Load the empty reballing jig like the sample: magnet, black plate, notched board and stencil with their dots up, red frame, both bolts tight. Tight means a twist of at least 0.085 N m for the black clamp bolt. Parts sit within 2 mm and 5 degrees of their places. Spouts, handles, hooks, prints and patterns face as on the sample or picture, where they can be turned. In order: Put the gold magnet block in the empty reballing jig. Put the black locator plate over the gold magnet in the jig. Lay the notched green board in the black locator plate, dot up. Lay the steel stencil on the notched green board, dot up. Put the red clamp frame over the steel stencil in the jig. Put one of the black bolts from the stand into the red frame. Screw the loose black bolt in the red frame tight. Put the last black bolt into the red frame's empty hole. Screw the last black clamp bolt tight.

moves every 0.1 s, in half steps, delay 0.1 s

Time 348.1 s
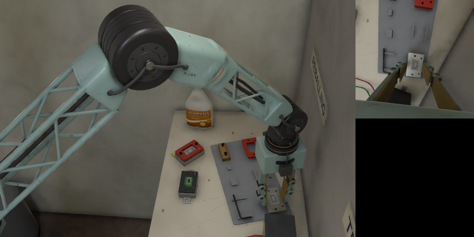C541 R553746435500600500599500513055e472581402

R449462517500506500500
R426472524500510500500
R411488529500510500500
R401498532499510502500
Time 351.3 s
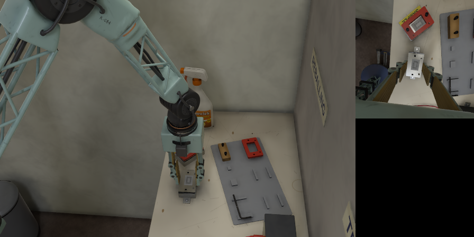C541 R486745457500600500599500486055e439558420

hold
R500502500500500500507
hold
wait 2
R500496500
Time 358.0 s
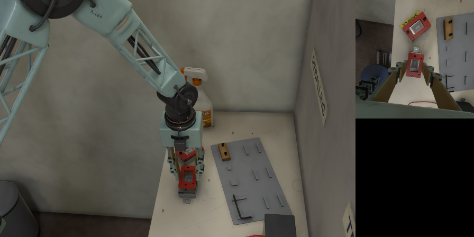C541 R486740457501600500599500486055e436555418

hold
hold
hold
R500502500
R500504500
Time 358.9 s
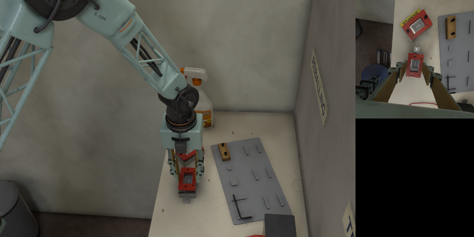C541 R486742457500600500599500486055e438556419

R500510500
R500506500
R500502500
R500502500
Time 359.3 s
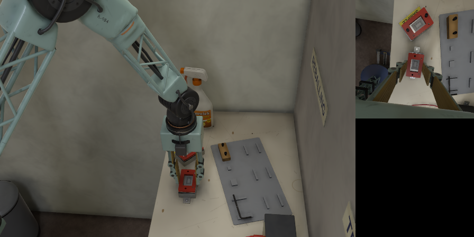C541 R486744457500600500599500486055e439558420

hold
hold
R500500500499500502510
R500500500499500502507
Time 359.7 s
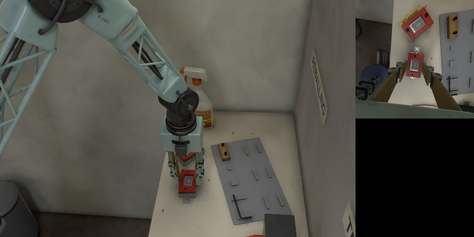C541 R486744457500600500599500486055e439558420

R500500500500500500500
hold
hold
R500496500
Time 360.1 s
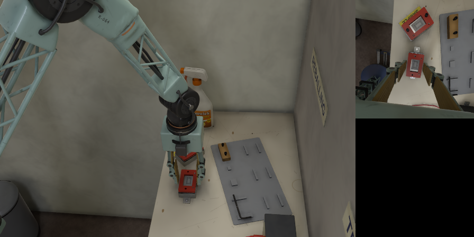C541 R486744457500600500599500486062e439558420

R500488500
R502480501500498500500
R505474503500492500491
R514480511500476500500
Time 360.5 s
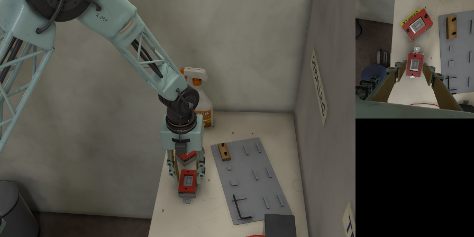C541 R486741457500600500599500487062e437555419

R525490520500460500478
R537500531500442500500
R545502538500430500475
R550500541500426500500
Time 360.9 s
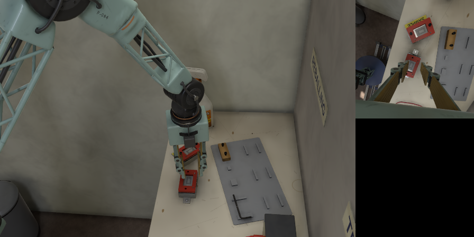C541 R493739463500600500596500527031e439559421

R552500542500426500490
R552500542501424498500
R552502545502424497500
R550500544502424497500
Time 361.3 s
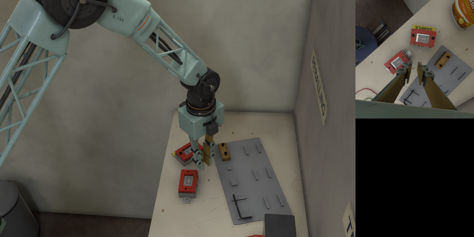C541 R503739470499600499572501569021e444565425

R552500542501426498500
R552500542501426498500
R552502542504426498500
R545504538504430498500
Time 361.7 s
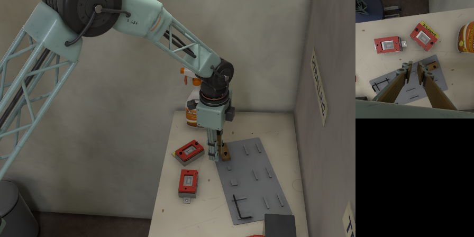C541 R515739481499600499519501598021e449573429

R537504531502440497500
R525504520502460497500
R511504509501480498500
R503502502501492498500
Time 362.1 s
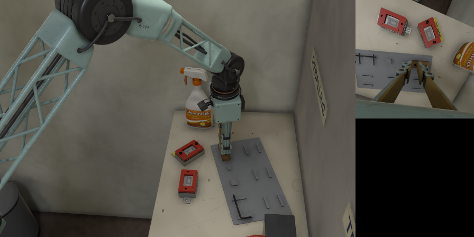C541 R521740485499600499488501599021e451577431

hold
hold
hold
R500502500
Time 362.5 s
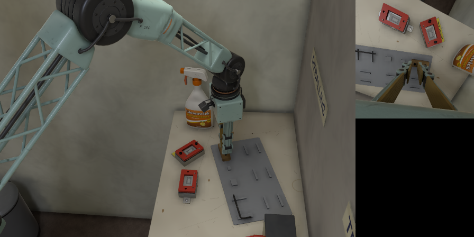C541 R521740485500600500486500599021e451577431

R502508501
R502516501
R500520500
R500520500
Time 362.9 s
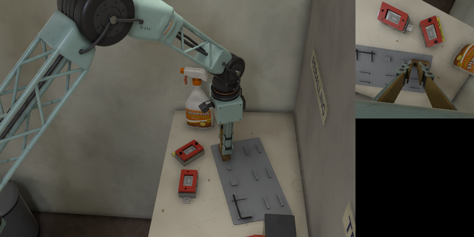C541 R521742485500600500486500599021e452579432

R500520500
R500514500
R500506500500500500479
R500500500
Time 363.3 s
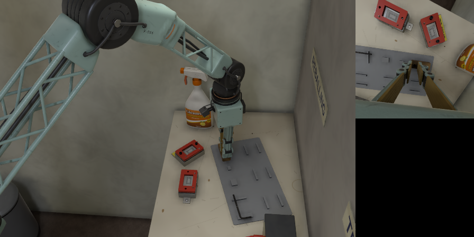C541 R521746485500600500486500599021e453580433

hold
hold
hold
hold
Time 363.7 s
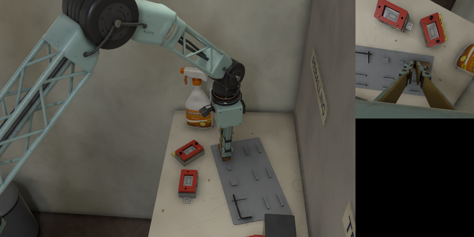C541 R521746485500600500486500599008e453580433

hold
R500494500
R500488500
R500472500
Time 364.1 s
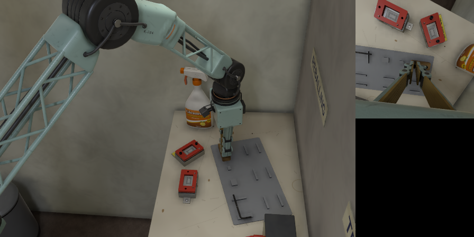C541 R521745485500600500486500599007e453580432

R498462499500496500500
R494458498500484500500
R490464496500470500500
R485476490499452502500
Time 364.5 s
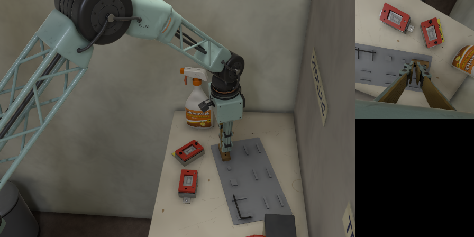C541 R520737485501600500478500598007e449574430

R478488486499436502500
R474498486499426502500
R472500485499424502500
R474500486499426502500
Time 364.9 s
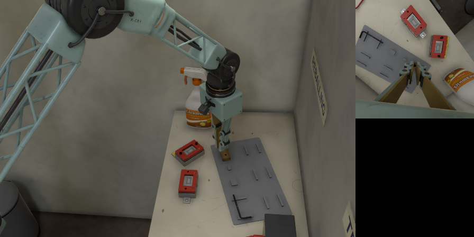C541 R515735482500600500431500572007e447570428

R474500486499426502500
R474498486500424500500
R474500486500424500500
R473500483500424500500
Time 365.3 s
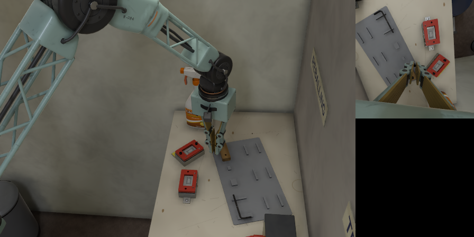C541 R510735479501600500405500532007e444566427

R473502483499424502500
R472500485499424502500
R474498486499424502500
R474498486499424502500
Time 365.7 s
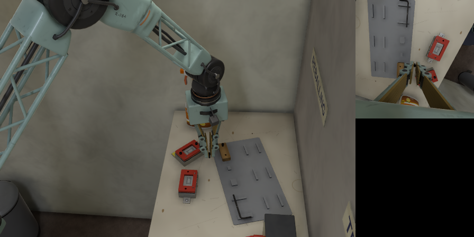C541 R503735476500600500405501470007e441563425

R473500483499424502500
R472502485500424500500
R472500485500424500500
R474498486500426500500
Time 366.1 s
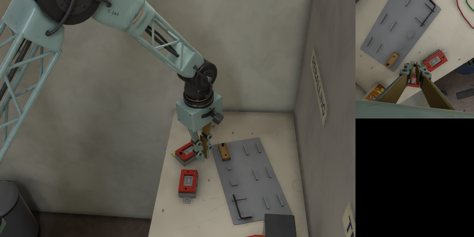C541 R498735473501600501430501428007e439560424

R473500483499426502500
R475500484499424502500
R475500484497424501500
R474498486497424501500
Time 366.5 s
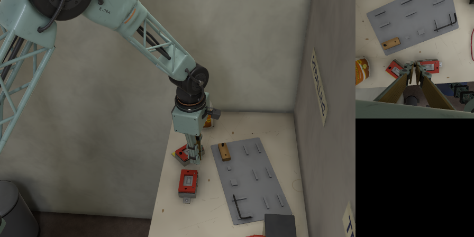C541 R493735469500600501479501402007e436557423

R474500486499426502500
R477500488499432502500
R481502488499442502500
R488506493499460502500
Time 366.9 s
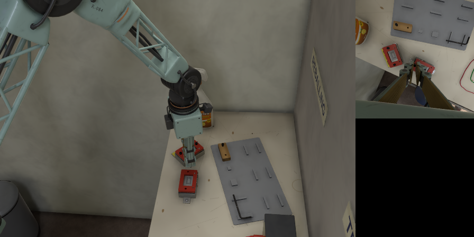C541 R488735466500600500530500405007e434555422

R493510496499480502500
R497510498500492500500
R498508499
hold
